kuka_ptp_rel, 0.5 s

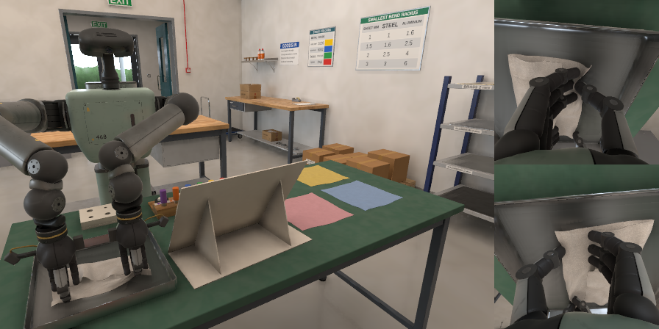R joints 101 17 -119 70 -69 20 -45, 630 -154 27, -3 1 -100, -99 -14 3, 35, tips 0 -27 145, 23 26 146, 0 26 146, -23 26 147. L joints 100 -1 -119 60 -69 23 -19, 625 12 33, 0 0 -100, 99 13 0, 0, tips 0 6 143, 23 -4 145, 0 -11 147, -23 -4 145. Torso joints 682. Base. Camera 1372 21 537, -88 36 -30, 38 92 0

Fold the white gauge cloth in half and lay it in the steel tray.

R: PTP_REL {A1 -0.42, A2 0.33, A3 0.21, A4 0.71, A5 0.76, A6 -1.16, A7 0.57}
R: GRIP(35.2)
